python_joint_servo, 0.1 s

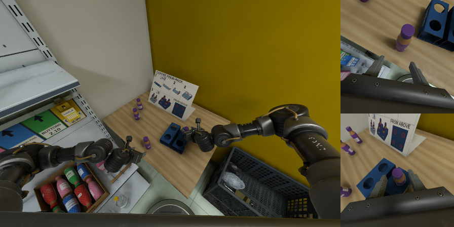R joints 75 29 -120 112 -3 -64 -71, 558 -104 125, 75 24 -62, 30 -95 0, 57. L joints 46 47 -85 128 -41 -66 -70, 426 194 80, 56 -17 -81, -34 -94 -4, 68. Torso joints 885. Base. Head 1 47. Camera 130 2 731, 68 1 -73, 2 -100 0
right.servo_j([1.305, 0.506, -2.099, 1.961, -0.056, -1.109, -1.238])
right.gripper.move(0.057)
left.servo_j([0.797, 0.816, -1.482, 2.229, -0.716, -1.155, -1.225])
left.gripper.move(0.068)
torso.move(0.885)
base.move(0.000, 0.000, 0.000)
head.move(0.018, 0.817)

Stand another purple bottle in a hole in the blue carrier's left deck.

right.servo_j([1.331, 0.540, -2.079, 2.067, -0.135, -1.172, -1.183])
left.servo_j([0.800, 0.815, -1.482, 2.230, -0.722, -1.154, -1.219])
